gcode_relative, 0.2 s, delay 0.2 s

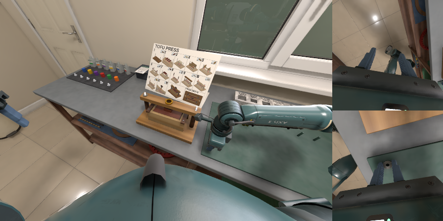R 320 -216 22, 1 0 -100, 88 -47 1, 22. L 328 429 218, -1 -1 -100, 42 -91 0, 60. Base. Camera 110 -7 477, 69 -6 -72, -8 -100 0

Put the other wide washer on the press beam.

T1 G91 G1 X13.1 Y7.2 Z38.5 A0.0 B0.4 C-1.9 S0.2
